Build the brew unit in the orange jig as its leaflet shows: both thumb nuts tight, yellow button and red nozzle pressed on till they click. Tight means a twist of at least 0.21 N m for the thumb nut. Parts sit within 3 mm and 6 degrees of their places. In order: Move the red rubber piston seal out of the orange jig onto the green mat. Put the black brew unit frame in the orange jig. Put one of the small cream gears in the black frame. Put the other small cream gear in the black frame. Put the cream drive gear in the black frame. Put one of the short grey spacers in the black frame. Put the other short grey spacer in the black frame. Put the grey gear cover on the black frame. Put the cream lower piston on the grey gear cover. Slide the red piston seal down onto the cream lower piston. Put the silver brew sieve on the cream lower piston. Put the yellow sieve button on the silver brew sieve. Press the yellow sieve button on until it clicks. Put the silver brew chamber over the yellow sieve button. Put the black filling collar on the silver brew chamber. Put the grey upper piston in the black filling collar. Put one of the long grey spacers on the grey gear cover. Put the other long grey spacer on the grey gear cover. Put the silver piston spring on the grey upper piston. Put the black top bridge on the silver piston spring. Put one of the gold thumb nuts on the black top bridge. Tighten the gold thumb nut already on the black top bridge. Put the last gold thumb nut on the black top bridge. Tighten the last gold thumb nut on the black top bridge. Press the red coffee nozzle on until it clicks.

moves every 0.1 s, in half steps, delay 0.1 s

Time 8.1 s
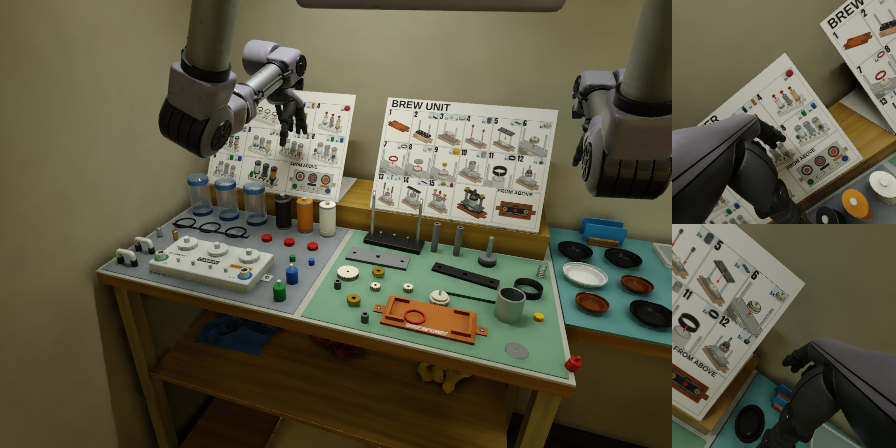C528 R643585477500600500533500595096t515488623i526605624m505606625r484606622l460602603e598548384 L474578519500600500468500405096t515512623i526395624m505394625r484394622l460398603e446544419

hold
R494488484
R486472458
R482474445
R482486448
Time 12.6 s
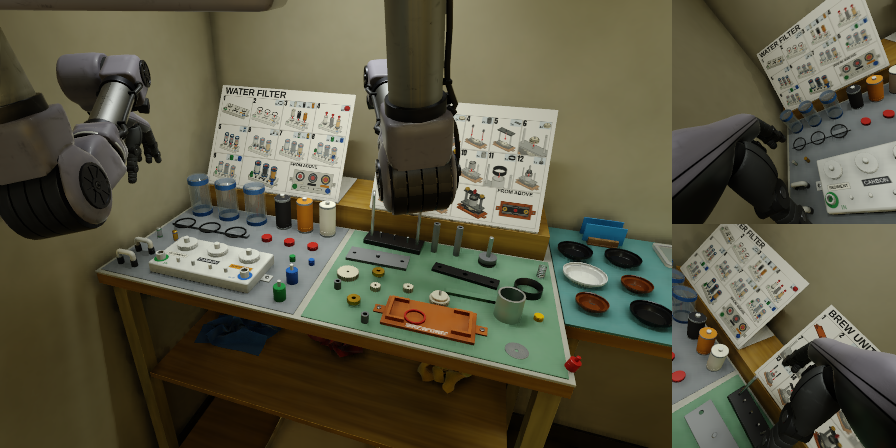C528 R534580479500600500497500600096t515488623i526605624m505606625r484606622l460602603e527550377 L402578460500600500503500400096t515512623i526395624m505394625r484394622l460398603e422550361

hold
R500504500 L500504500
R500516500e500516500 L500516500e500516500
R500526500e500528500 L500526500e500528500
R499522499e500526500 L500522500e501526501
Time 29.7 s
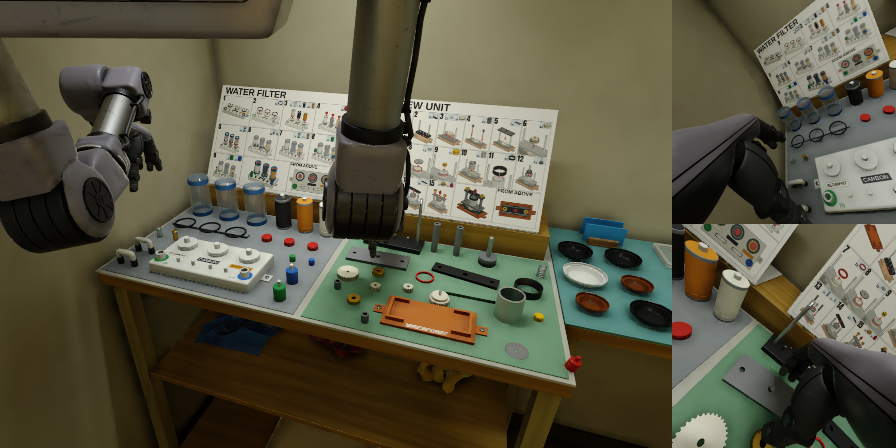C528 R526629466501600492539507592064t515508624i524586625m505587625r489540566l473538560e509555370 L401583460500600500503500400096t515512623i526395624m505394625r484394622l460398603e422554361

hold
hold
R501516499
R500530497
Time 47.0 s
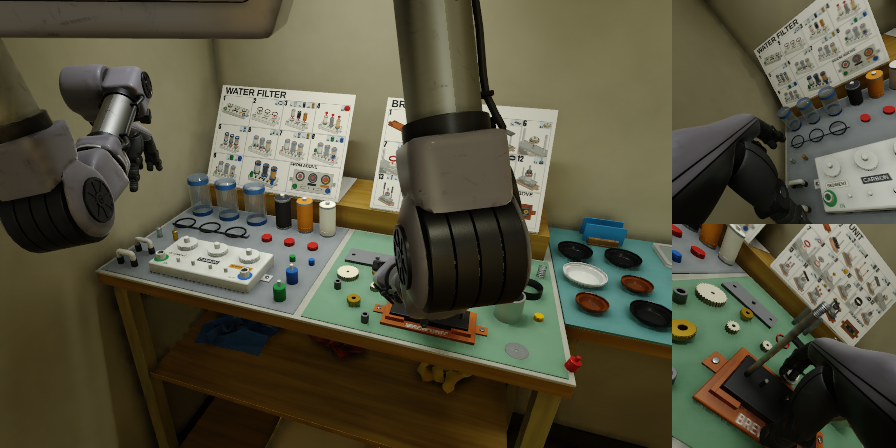C528 R547630416511599501534496594069t515504624i524589626m505589625r489540566l473538559e527544322 L401583460500600500503500400096t515512623i526395624m505394625r484394622l460398603e422554361

R500420492
R501428469
R502450446
R501482445
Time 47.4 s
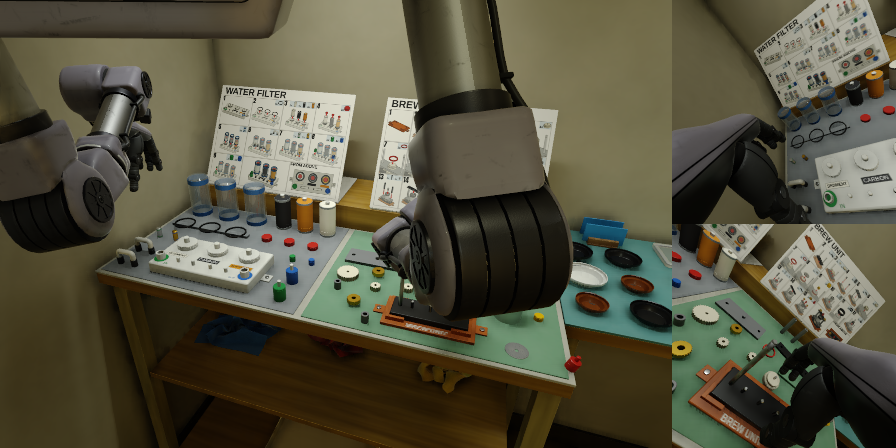C528 R548615409511599500534496594069t515504624i524589626m505589625r489540566l473538559e529537311 L401583460500600500503500400096t515512623i526395624m505394625r484394622l460398603e422554361

R500504456
R500510476
hold
hold
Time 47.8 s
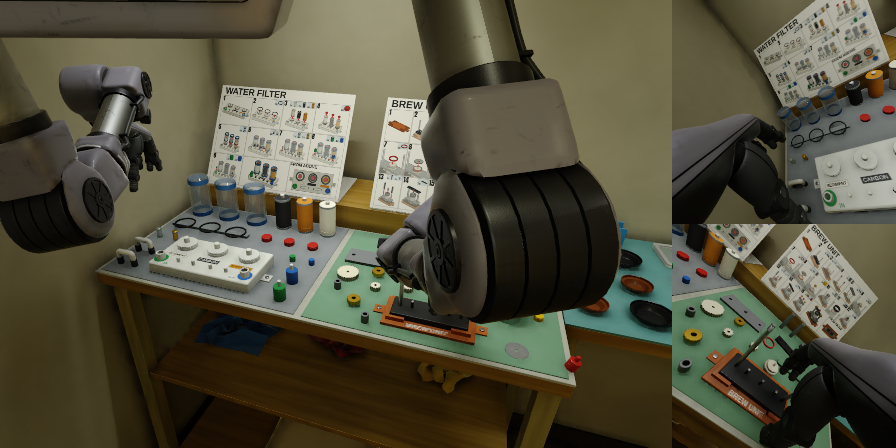C528 R548616403511599500534496594069t515504624i524589626m505589625r489540566l473538559e529534307 L401583460500600500503500400096t515512623i526395624m505394625r484394622l460398603e422554361

hold
B501503496
B503513486
B504523477
R494502500 B504523478
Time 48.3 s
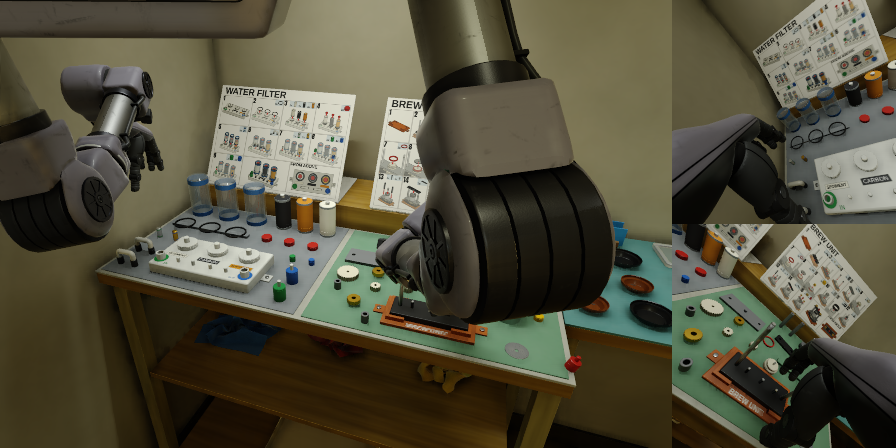C528 R546616401511599500536496593069t515504624i524589626m505589625r489540566l473538559e523534306 L401583462500600500500500400096t515512623i526395624m505394625r484394622l460398603e417554363

B502512489
hold
hold
hold
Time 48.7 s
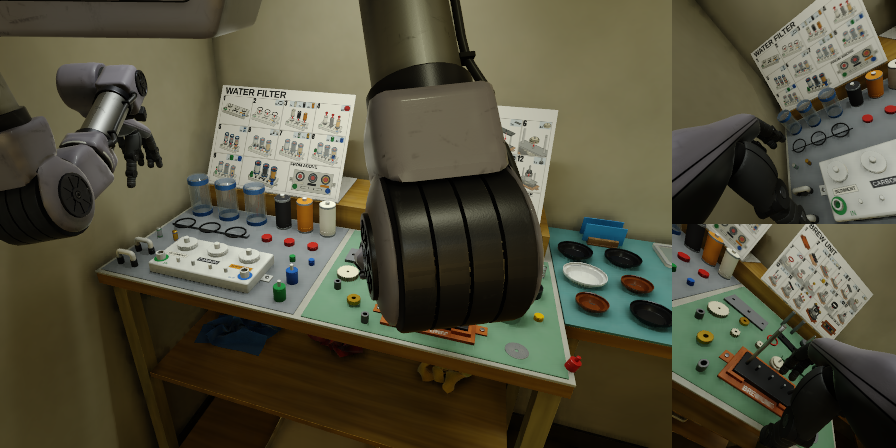C528 R542616399511599500539496592069t515504624i524589626m505589625r489540566l473538559e519534305 L400583464500600500497500400096t515512623i526395624m505394625r484394622l460398603e414554364

hold
hold
R500484500
R500468500
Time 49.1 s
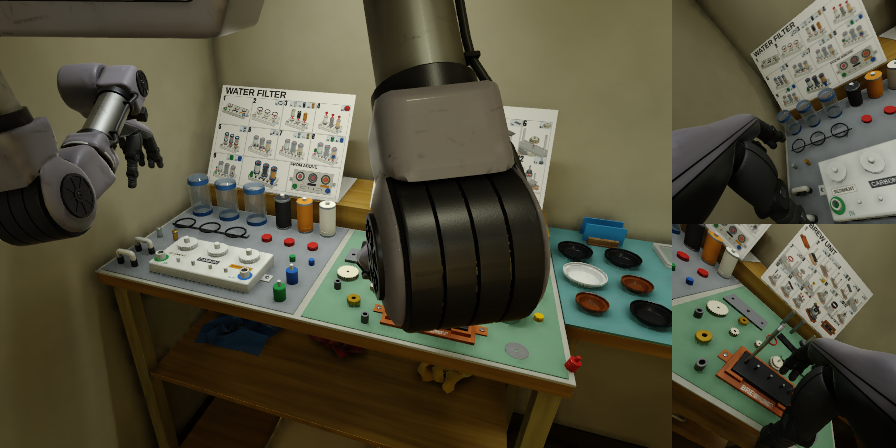C528 R542616399511599500539496592069t515504624i524589626m505589625r489540566l473538559e519533304 L400583464500600500497500400096t515512623i526395624m505394625r484394622l460398603e414554364

R500448500
R500434500
R500438500
R500448500
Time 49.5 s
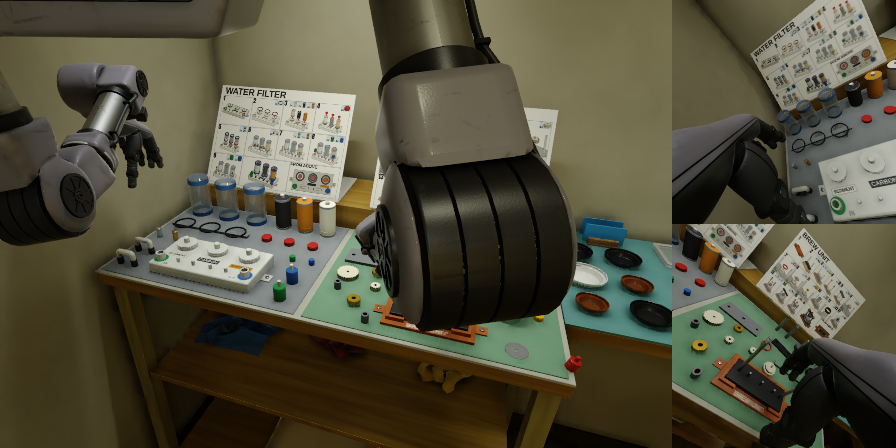C528 R542604399511599500539496592069t515504624i524589626m505589625r489540566l473538559e521529300 L400583464500600500497500400096t515512623i526395624m505394625r484394622l460398603e414554364

R500470500
R500490500
hold
hold
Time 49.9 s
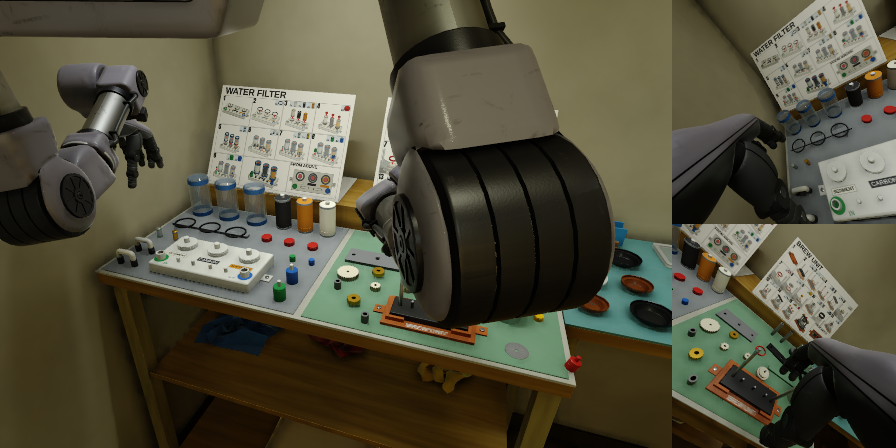C528 R542598399511599500539496592069t515504624i524589626m505589625r489540566l473538559e522528299 L399583464500600500497500400096t515512623i526395624m505394625r484394622l460398603e414554364

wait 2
Rt499499500i500502500m500494499
Rt500494501i501508501m500478490
Rt500488500i501513500m500460469
Rt500486498i501512498m500466459
Rm500481463
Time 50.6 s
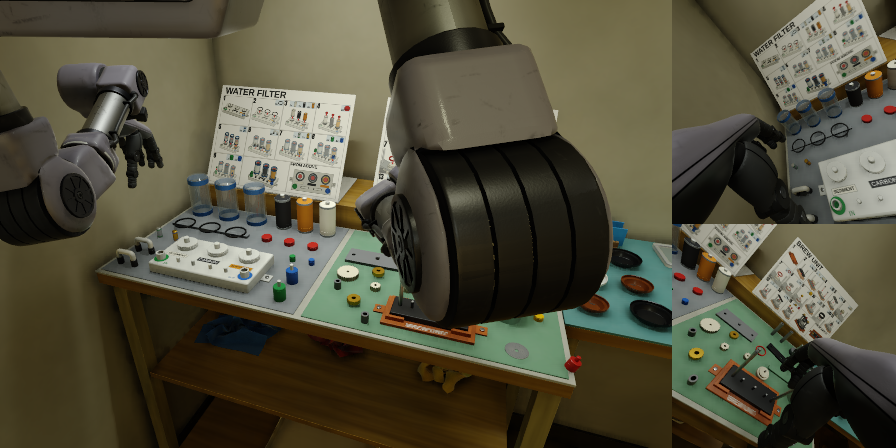C528 R542598399511599500539496592067t515495625i525600626m505554603r489540566l473538559e522528299 L400583464500600500497500400096t515512623i526395624m505394625r484394622l460398603e414554364

Ri500503499
Rm500499492
Rm500500498
hold
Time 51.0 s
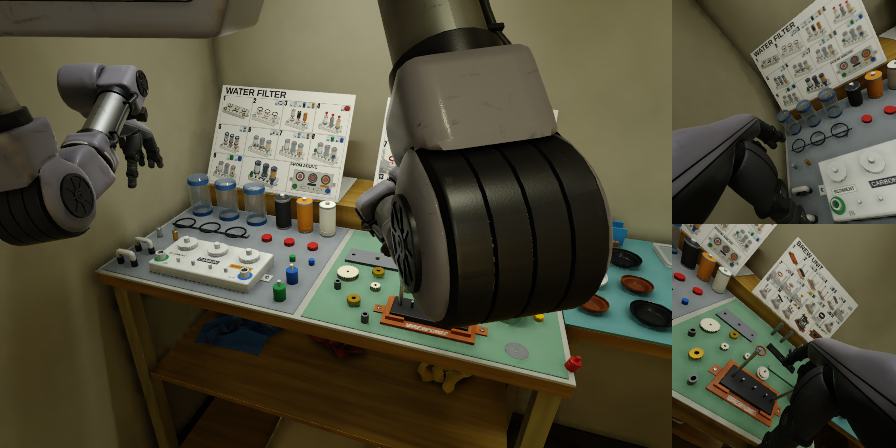C528 R542598399511599500539496592071t515488623i526605624m505544575r489540566l473538559e522528299 L400583464500600500497500400096t515512623i526395624m505394625r484394622l460398603e414554364

hold
R489508529500498503500t500507501i499494501
R479518560501494504500t500510501i499491501
R470526585500492506500t500512501i499489501
R466530593500492506500t500511500i499490500
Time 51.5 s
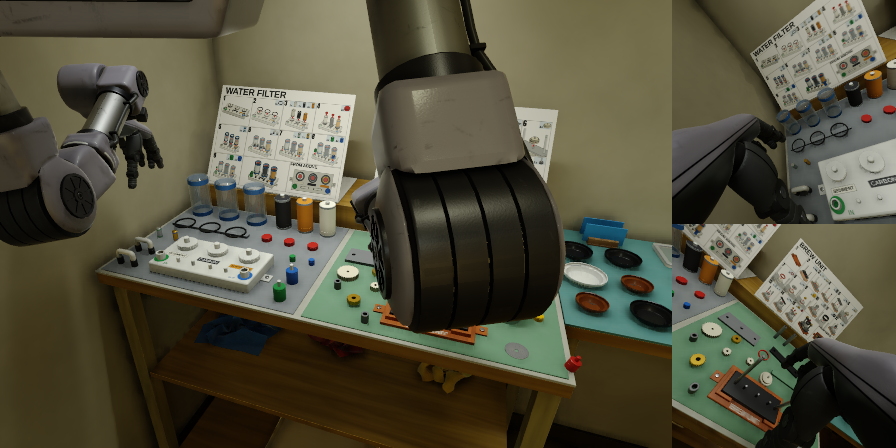C528 R539601408509600500536496593059t515497624i525597626m505544575r489540566l473538559e516537309 L399583464500600500497500400096t515512623i526395624m505394625r484394622l460398603e414554364

R463530602501490507500t500511500i499490500
R465530598501490507500t500511500i499490500
R466538596501492507500t500511500i499490500
R468548586501492507500t500511500i499489500
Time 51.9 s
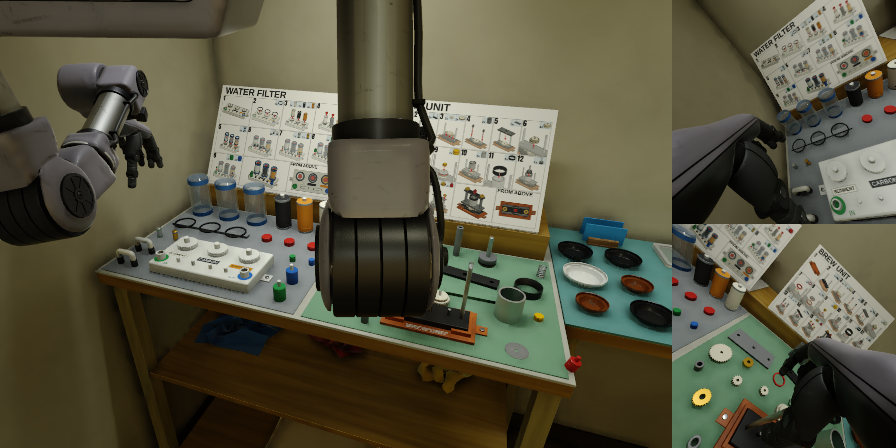C528 R531608430504600501530498595038t515510624i524583626m505544575r489540566l473538559e507550330 L400583464500600500497500400096t515512623i526395624m505394625r484394622l460398603e414554364

R478566559t500510500i499489500
R490580525501498501500t500508500i499495500
R498580504501500501500t500506500i499495500
R501570499t500501500i500496500
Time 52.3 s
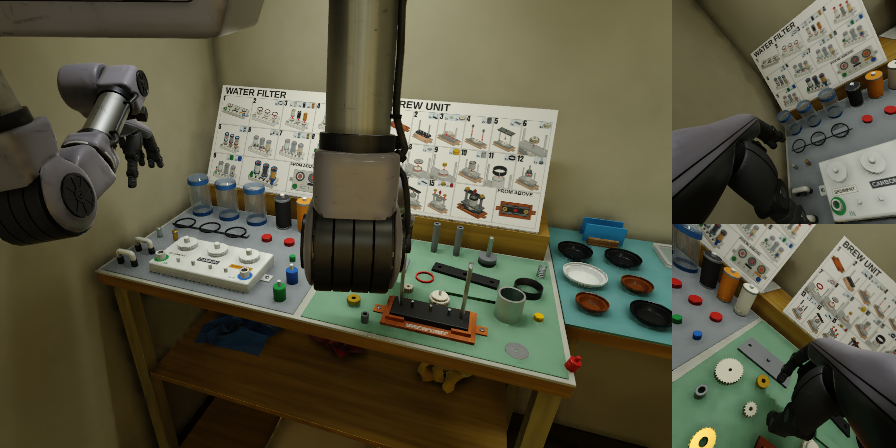C528 R527623440501600501527499596021t515522624i523572626m505544575r489540566l473538559e506553341 L399583464500600500497500400096t515512623i526395624m505394625r484394622l460398603e414554364

R501540499t500501500
Rt501510498i499489497m500500498r500500498l500500499
Rt500499500i500499500m500500499r500500501l500500501
Rt500498501i500503501r500500501l500500501
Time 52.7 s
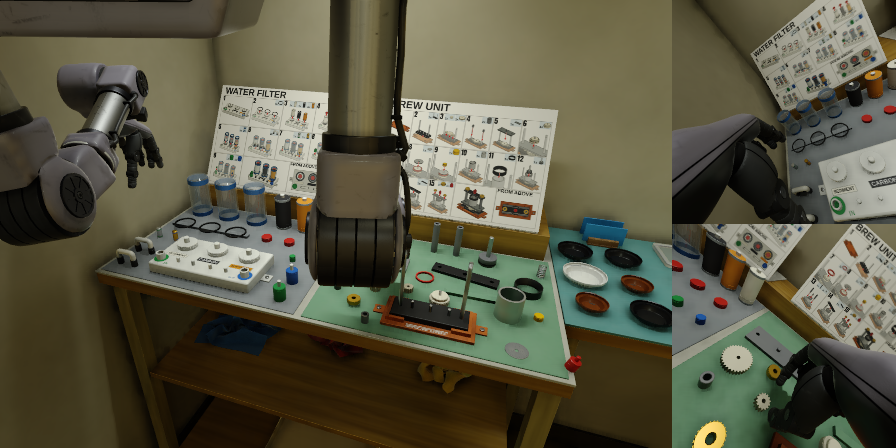C528 R527630440500600502527498596010t515528623i522563624m505544573r489540565l473538559e506554342 L399583464500600500497500400096t515512623i526395624m505394625r484394622l460398603e414554364

Rm500500501
Ri500502500
R500502500
hold
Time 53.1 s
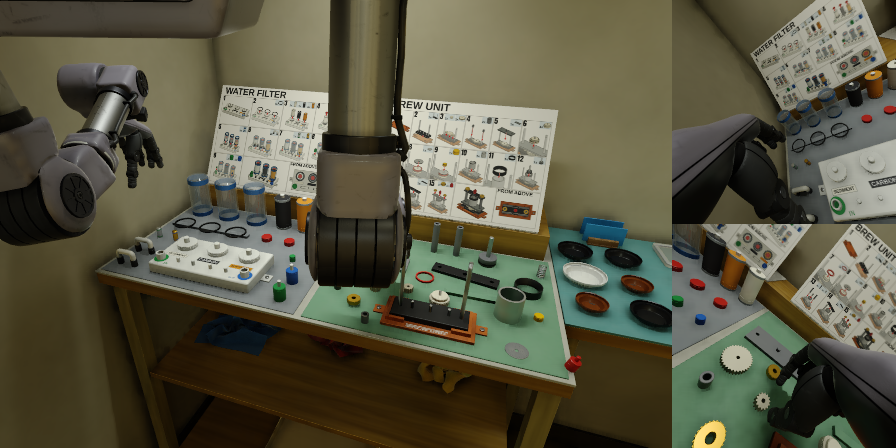C528 R527631440500600502527498596017t515524625i522569626m505544574r489540566l473538560e506554342 L400583464500600500497500400096t515512623i526395624m505394625r484394622l460398603e414554364

R497508500
R490524501
R489532502
R493530501
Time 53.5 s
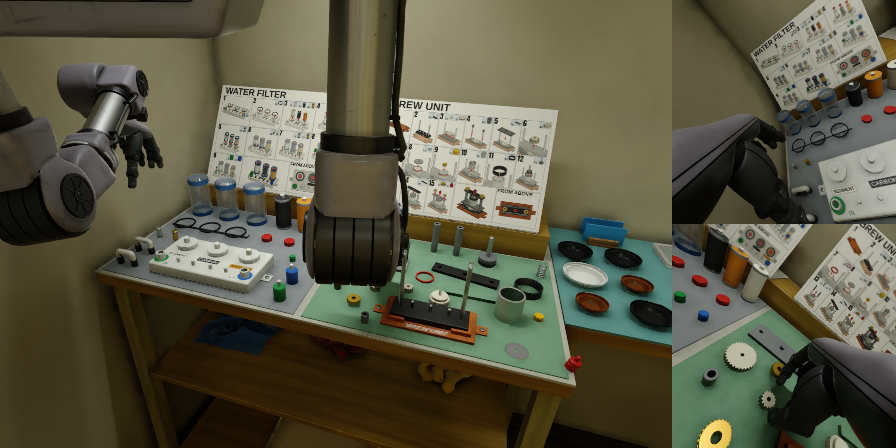C528 R525635441500600502527498596018t515524625i522569625m505544574r489540566l473538560e505554344 L399583464500600500497500400096t515512623i526395624m505394625r484394622l460398603e414554364

R500522500
R500512500
R500506500
R500502500
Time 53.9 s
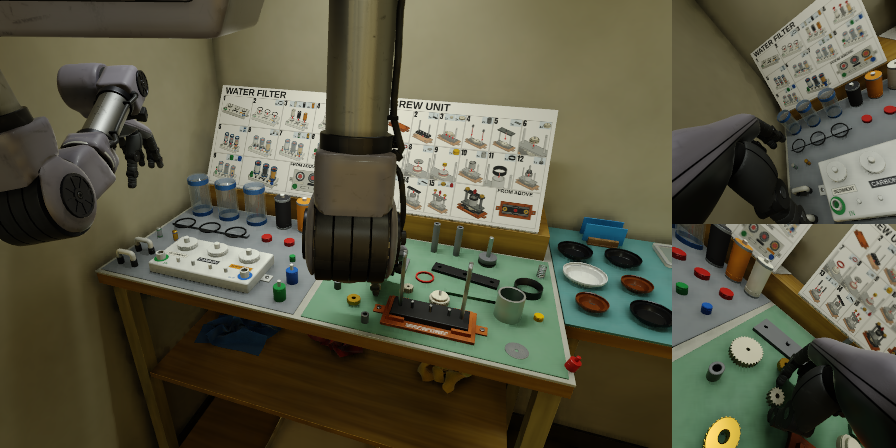C528 R525638441500600502527498596018t515524625i522569625m505544574r489540566l473538560e505554345 L400583464500600500497500400096t515512623i526395624m505394625r484394622l460398603e414554364

hold
Rt500506499i500497500
Rt500507499i500496500
Ri500496500
Rt500504500i500495500
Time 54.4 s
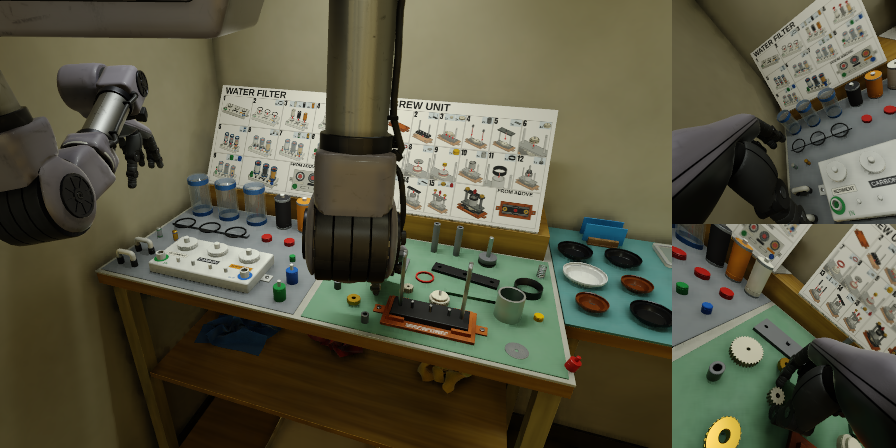C528 R525638441500600502527498596011t515528624i522565625m505544574r489540566l473538560e505554345 L400583464500600500497500400096t515512623i526395624m505394625r484394622l460398603e414554364

Rt500504500i500496500
Ri500495500
Rt500501500i500499500
Rt501507498i500493498m500500499r500500499l500500499
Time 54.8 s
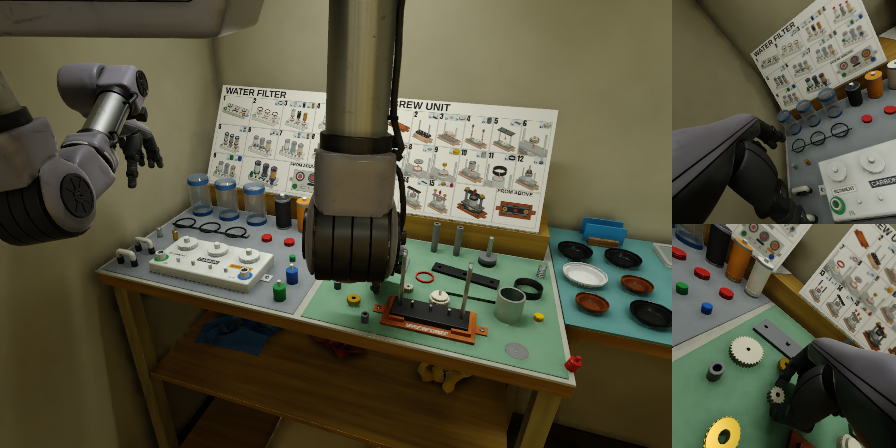C528 R525638441500600502527498596008t515530625i522562626m505544574r489540566l473538560e505554345 L399583464500600500497500400096t515512623i526395624m505394625r484394622l460398603e414554364

Rt501514496i499487495m500500497r500500497l500500497
Rt502517494i499484493
Rt502516495i499485494m500500497r500500497l500500497
Rt504517495i499484494m500500497r500500497
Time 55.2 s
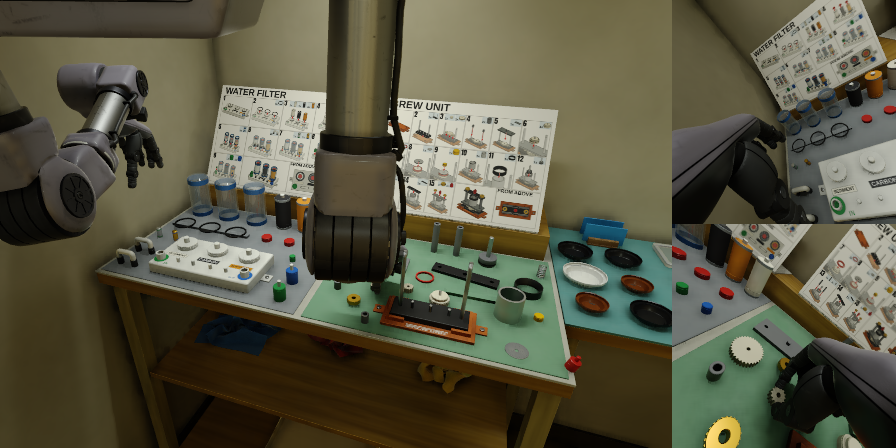C528 R525638441500600502527498596005t513532624i522560625m505544571r489540563l473538557e505554345 L399583464500600500497500400096t515512623i526395624m505394625r484394622l460398603e414554364

Rm500500497r500500497l500500498
Rm500500497r500500497l500500498
hold
Rm500500497r500501497l500501498
hold
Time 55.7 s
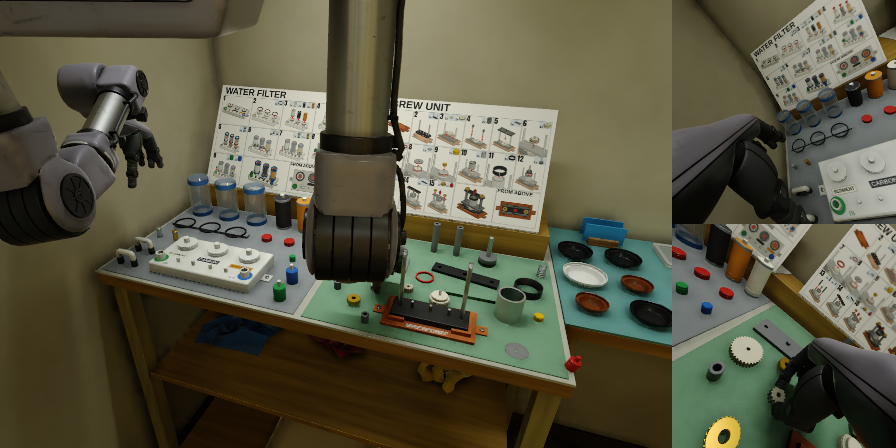C528 R525638441500600502527498596005t514532624i522561625m505544567r489540559l473538554e505554345 L399583464500600500497500400096t515512623i526395624m505394625r484394622l460398603e414554364

R499500499m500500497l500501498
Rr500501499
hold
Rm500501499r500501499l500501499
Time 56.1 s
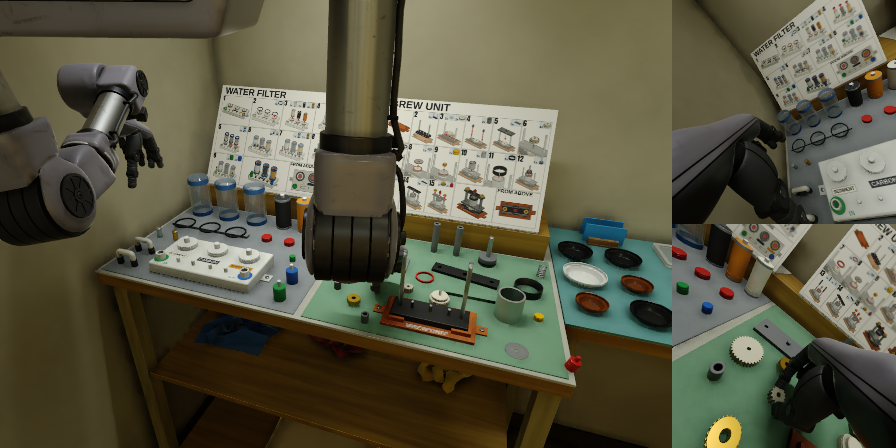C528 R525638440500600502527498596006t514532624i522561625m505544563r488542556l472539552e505554345 L400583464500600500497500400096t515512623i526395624m505394625r484394622l460398603e414554364

hold
R500496500
R500478500
R500454500
R502428496
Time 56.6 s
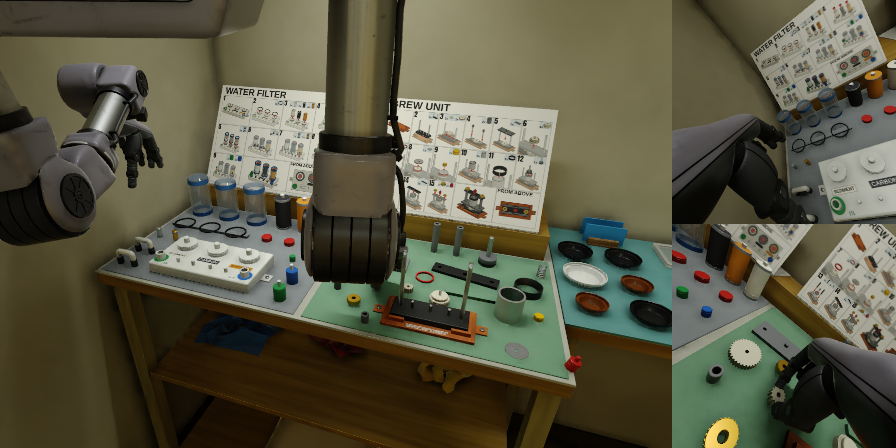C528 R525633440500600502527498596006t514532624i522561625m505545563r488542556l472540551e505554343 L399583464500600500497500400096t515512623i526395624m505394625r484394622l460398603e414554364

R507410490
R515404481
R519408474
R523406468
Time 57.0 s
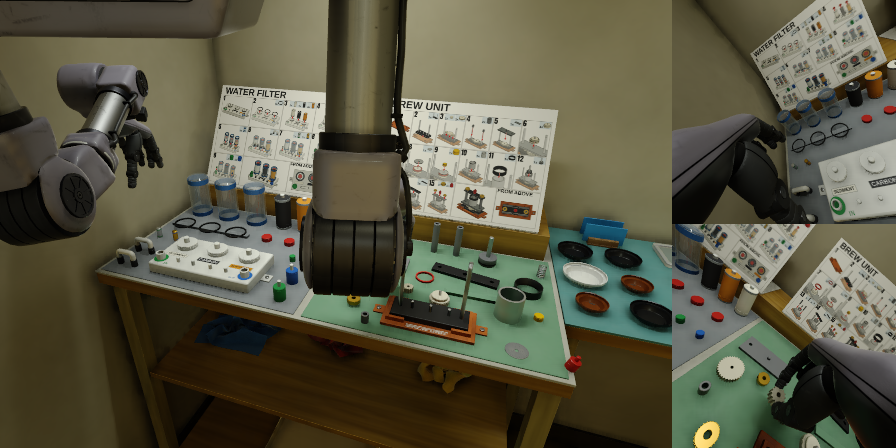C528 R528613437501600502527498596006t514532624i522561625m505545563r488542556l472540551e507551334 L399583464500600500497500400096t515512623i526395624m505394625r484394622l460398603e414554364

R527408464
R534418455
R540438446
R545484440t505516495r500501500l500501500
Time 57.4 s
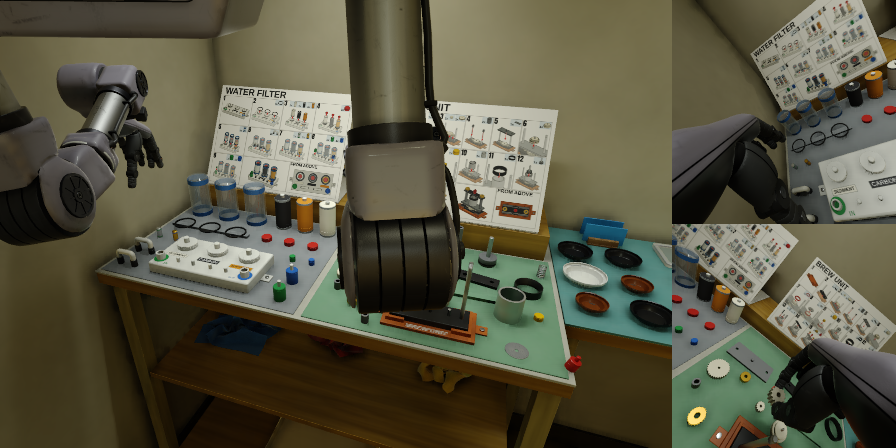C528 R535595427501600502527498596006t514532624i522561625m505545563r488542556l472540551e519545322 L399583464500600500497500400096t515512623i526395624m505394625r484394622l460398603e414554364

R542534442
R527562461
R513570482
R502568496
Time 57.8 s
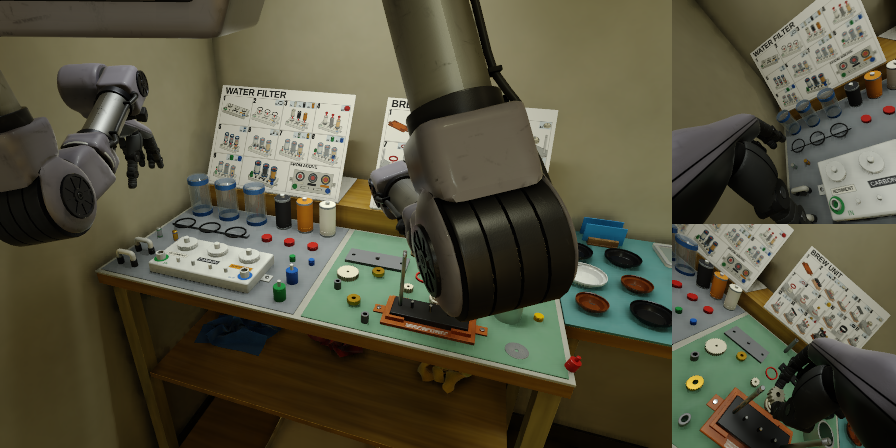C528 R541606418500600502527498596006t515532624i522561625m505545563r488543556l472541551e528540315 L400583464500600500497500400096t515512623i526395624m505394625r484394622l460398603e414554364

R499564499
R500560500
R500560500
R500558500
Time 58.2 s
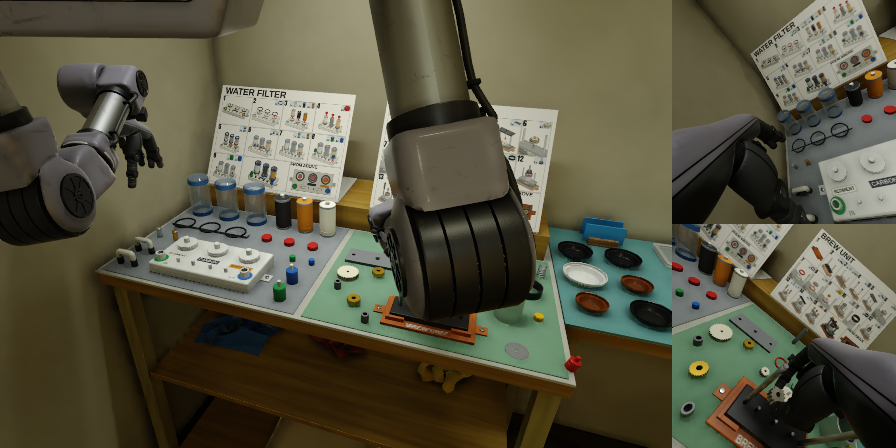C528 R541620418500600502527498596006t515532624i522561625m505545563r488543556l472541551e523543319 L400583464500600500497500400096t515512623i526395624m505394625r484394622l460398603e414554364

R500552500
R500530500
hold
hold
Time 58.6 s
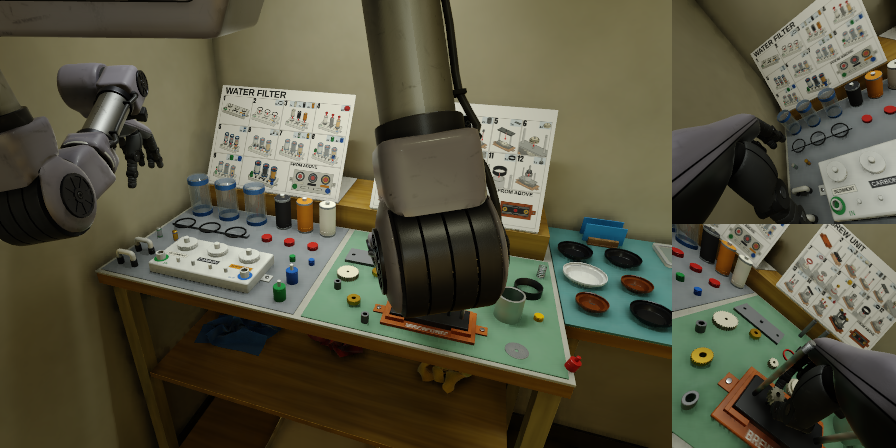C528 R541627418500600502527498596006t515532624i522561625m505545563r488543556l472541551e522545322 L400583464500600500497500400096t515512623i526395624m505394625r484394622l460398603e414554364

hold
R501506499499500501500
R501512499496500501500
R501512501
R500510500
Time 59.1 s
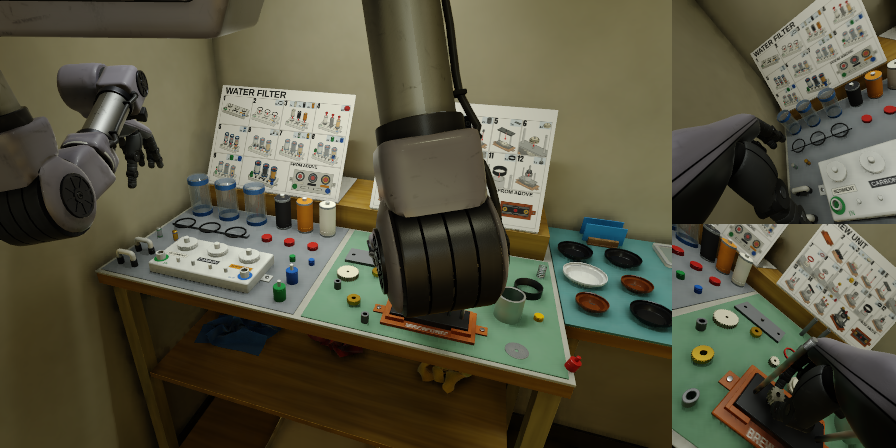C528 R542629418500600500527500596006t515532624i522561625m505545563r488543556l472541551e522546323 L400583464500600500497500400096t515512623i526395624m505394625r484394622l460398603e414554364

R500506500
hold
R500500500
hold
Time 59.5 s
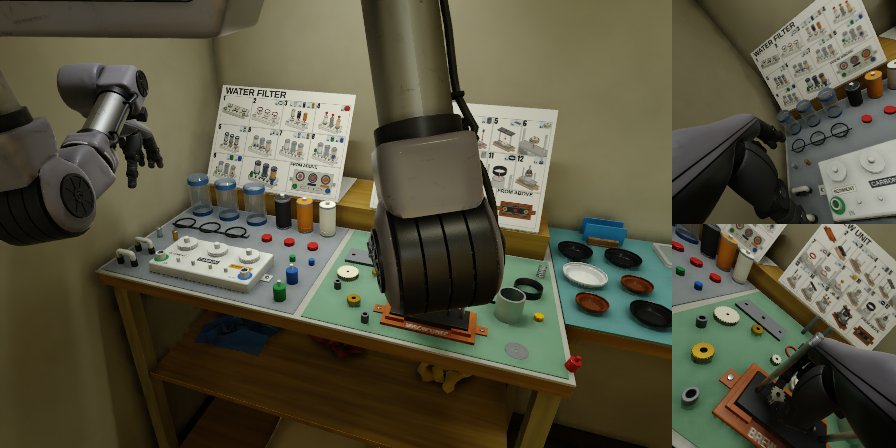C528 R542630418500600500527500596006t515532624i522561625m505545563r488543556l472541551e522546323 L399583464500600500497500400096t515512623i526395624m505394625r484394622l460398603e414554364

R500502500
R500510500
R500516500
R500512500
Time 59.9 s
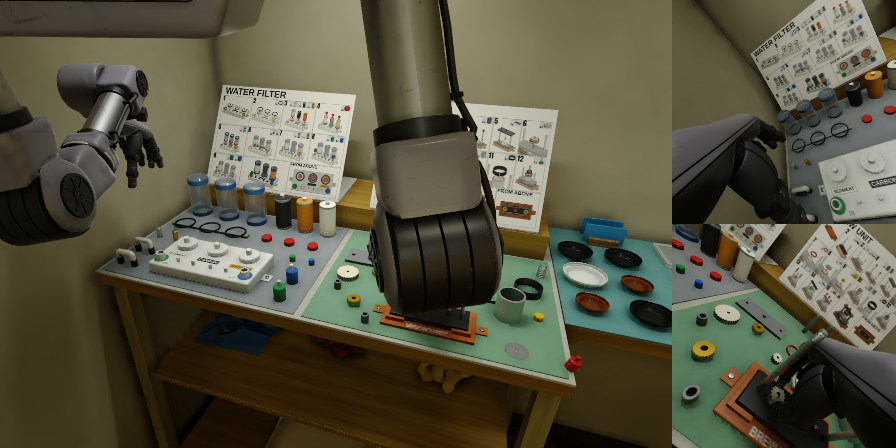C528 R542632418500600500527500596006t515532624i522561625m505545563r488543556l472541551e521546324 L399583464500600500497500400096t515512623i526395624m505394625r484394622l460398603e414554364

R500508500t503512496i499487495
Rt501504499i500496499
Rt500499500i500501500
hold
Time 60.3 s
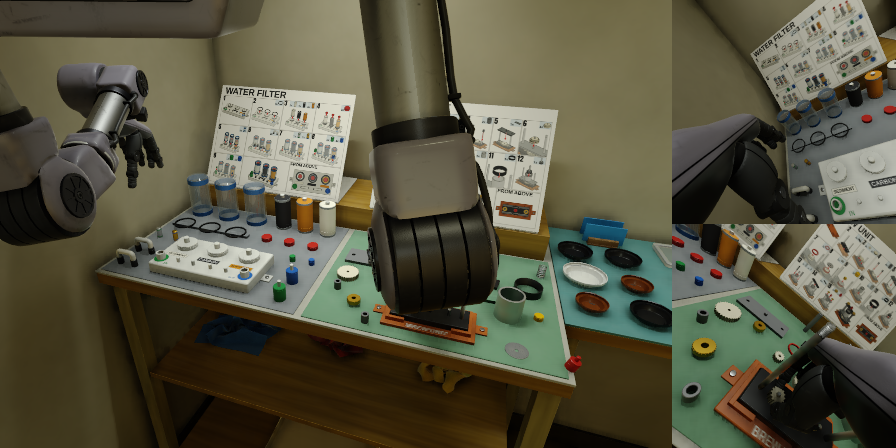C528 R542633418500600500527500596008t515530624i522562626m505545563r488543556l472541551e521546325 L400583464500600500497500400096t515512623i526395624m505394625r484394622l460398603e414554364

Ri500501500
Rt500499500
Rt500497500i500503500
Rt501493500i501507500m500499503r500499503l500499502
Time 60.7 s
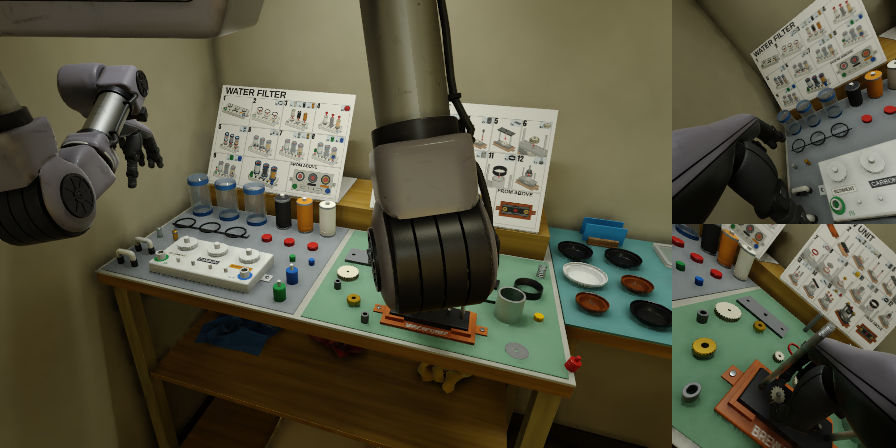C528 R542633418500600500527500596011t514529624i522563625m505545563r488543556l472541551e521546324 L400583464500600500497500400096t515512623i526395624m505394625r484394622l460398603e414554364

Rt501491500i501510500m500500506r500499505l501498505
Rt500494500m500500506r500499505l501498506
Ri501506500m500500506r500499505l500498505
Rm500499505r500499504l500499503
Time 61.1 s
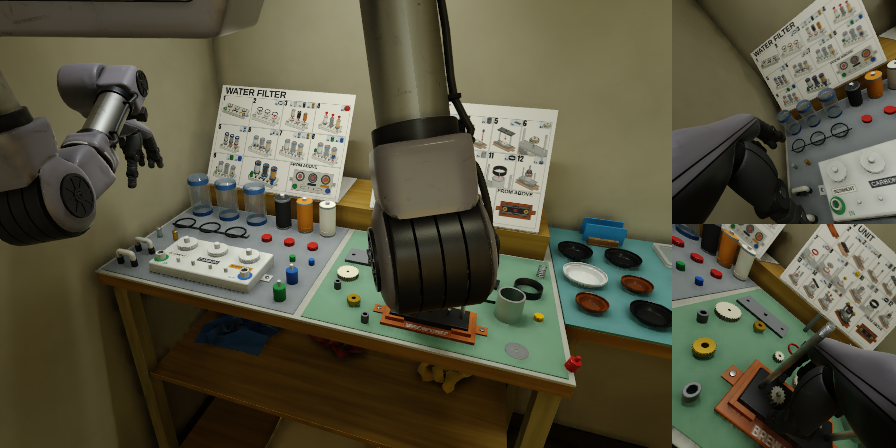C528 R542633418500600500527500596023t515521624i523573625m505544570r488542562l473538557e521546324 L399583464500600500497500400096t515512623i526395624m505394625r484394622l460398603e414554364

Ri500501500m500499504r500499504l500500502
Ri500498500
Rl500500501
hold
hold
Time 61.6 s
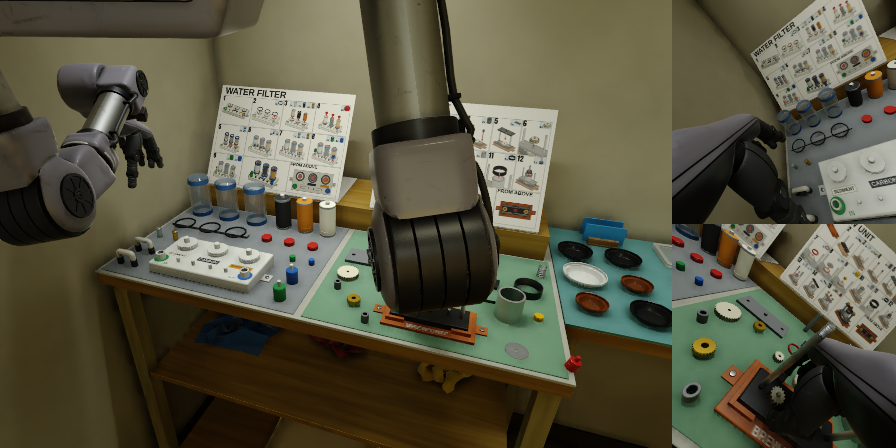C528 R542633418500600500527500596023t515520624i523573626m505543574r489541566l473538560e521546325 L400583464500600500497500400096t515512623i526395624m505394625r484394622l460398603e414554364

R505478514501494510500
R512458530502488520500t500501500i500499500
R518458543503486527500t500504500i499496500
R514474547502484531500i500496499
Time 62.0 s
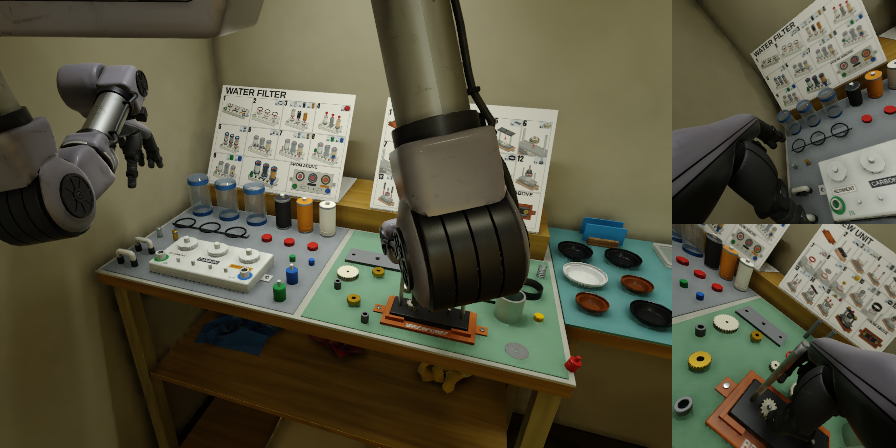C528 R543627423487599501520502598021t515522624i523571626m505543574r489541566l473538560e531545326 L400583464500600500497500400096t515512623i526395624m505394625r484394622l460398603e414554364

R514488547500482533500t500501500i500499500
R515496549499482531500i500500501
R516506547499484531500t501506499i500494499m500500499r500500499l500500499
R515516546499484531500t500501500i500499500m500500501r500499500l500499500
